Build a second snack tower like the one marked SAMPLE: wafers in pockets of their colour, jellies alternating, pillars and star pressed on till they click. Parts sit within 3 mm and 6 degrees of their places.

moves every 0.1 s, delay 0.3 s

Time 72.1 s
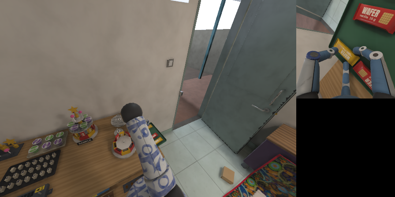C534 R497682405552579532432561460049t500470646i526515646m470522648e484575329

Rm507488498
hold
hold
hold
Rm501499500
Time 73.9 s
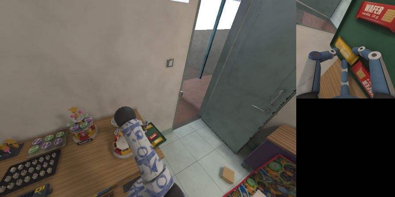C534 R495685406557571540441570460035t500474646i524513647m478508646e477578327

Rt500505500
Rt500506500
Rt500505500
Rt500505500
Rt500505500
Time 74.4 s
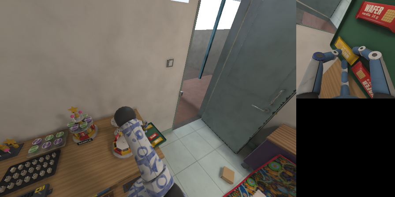C534 R495685406557571540441570460032t500481647i525514647m478508646e477578327

Rt500505500
Rt500505500
Rt500505500
Rt500505500
Rt500502498i495498498m504502499
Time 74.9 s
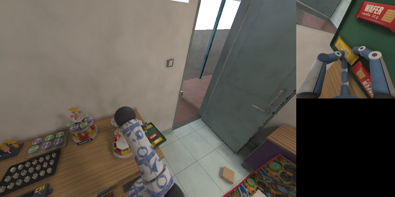C534 R495685406557571540441570460026t500489647i525514647m478508646e477578327

Rt500501498i494497498m505501499
Rt500502498i493497498m506501499
hold
hold
hold
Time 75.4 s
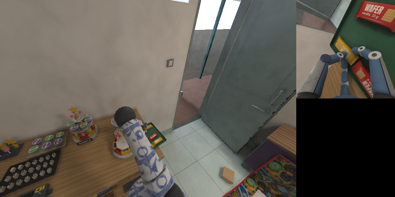C534 R495685406557571540441570460020t500495645i524513646m479508645e477578327

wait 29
Rt500499501m505501500
Rt500490502i497500499m501503500
Rt500479502i501502500m497506501
Rt500477501i503503501m495507501
Rt500483500m494508501
Rm494508501
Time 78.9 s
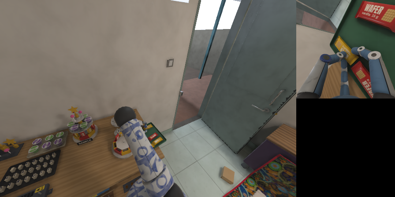C534 R495685406557571540441570460023t500491646i523512646m479507646e477578327

Rt500497500i501501500m494509502
Rm493510502
Rm493511502
Rm493512503
Rm493513503
Rm493514503
Rm493515503
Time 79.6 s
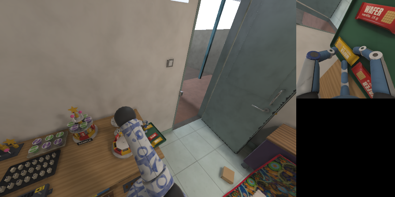C534 R495684406558571540441570460042t500470646i526515647m476510645e477578327

R500499499498500501500m493515503
R501486501495503506500m492516503
R503480502493504509500m493514502
R503486501m498501500
R501495500499501502500m504492499
Rm505490498
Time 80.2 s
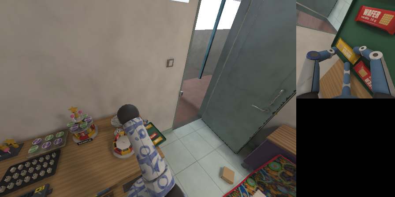C534 R496681406554576536436565459050t500470646i526515647m470524648e481575327

hold
Rm502496499
hold
R502501498
hold
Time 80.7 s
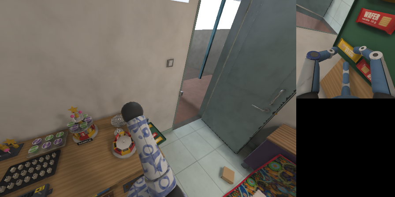C534 R496678406552579533433562458045t500470646i526515647m473516647e485573328

hold
hold
R500494499
R499485498500501500500t500503500i497498500m503499500
R494470492501505504500t500505500i495497500m504498500
R488459485502510509500m504498500
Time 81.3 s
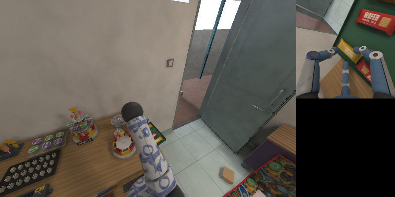C534 R496678406552579533433562458045t500470646i526515647m474515647e485572328

R478462475504517515500t500505500i495497500m504497500
R469473466505524520500t500505500i496497500m504497500
R465481462504529522500t500501500i498499500m501499500
R464487461502531522500t500507498i490494496m510495496
R464489461500531521500t500501500i499500500m502499500
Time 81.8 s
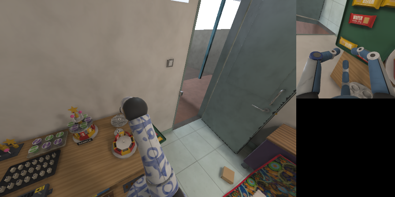C534 R488662398544585528417550476033t500476646i521512647m478512647e490562320

R464491461498532520500t500505498i494497497m506497497
R464493461497533519500t500498501i503502502m498501502
R465498462495532518500
R468512465494529516500
R474526471494524512500i502501500
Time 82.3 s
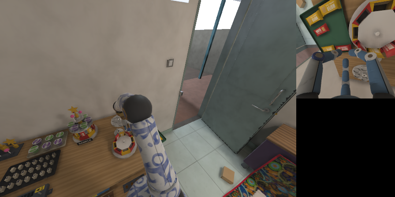C534 R468656378520597512406515530019t500482645i515509645m485509645e494552309

R484529482496515507500
R493524491498507504500
R500513496
R501504498
hold
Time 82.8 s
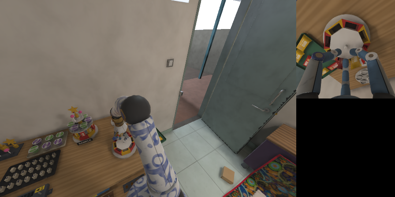C534 R454665364502600500424501565025t500479646i518510646m482510647e493552308

hold
R501509500
R501518500
R501520500
R501516499
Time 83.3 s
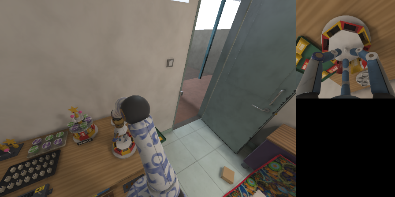C534 R454667363500600500424500565026t500479646i518511646m482510647e492553309

R501509499
hold
hold
Rt500502500i498499500m503498500
Rt500505500i496498500m505497500
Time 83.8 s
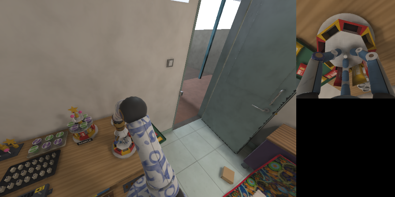C534 R454675364500600500424500565026t500479646i518511646m482510647e490556313

hold
Rt500505500i496498500m505497500
Rt500505500i496498500m505497500
Rt500505500i496498500m505497500
Rt500505500i496497500
Rt500499500i496497500m501500499
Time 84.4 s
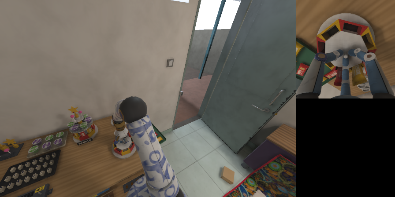C534 R454675364500600500424500565014t500485646i514508646m488507647e490556313

Rt500502499i499499499m504498498
Rt500510495i490494493m514492492
Rt500518491i481489487m522487485
Rt500519489i478487485m525485482
Ri478487485
hold
Rt500518489
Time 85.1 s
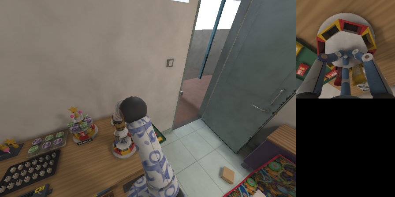C534 R454675364500600500424500565006t500489646i510506646m491505647e490556313

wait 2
R497499496
R492498492500499500500
R486497488500496500500t500520487i477486482m527484479
R482497485500492501500t500521487
R480497484500488501500
R479497482500486500500m527485479
R477498482500485500500
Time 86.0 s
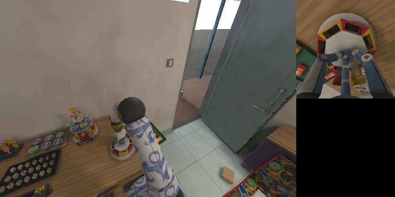C534 R450675360500600500422501562006t500489646i509506646m491505647e488556312

R478498482500485500500
R478497482500485501500
R478497481500485501500
R477497481500485500500
R478498481500485500500i478484482m528486479
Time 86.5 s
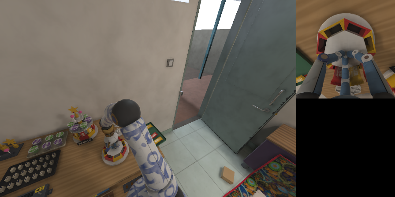C534 R438675351501600500408501539006t500489646i509507646m490504647e484557309

R478498482500485501500
R478498482500484501500
R478498482500484500500
R478497481500485500500
R478497481500485501500
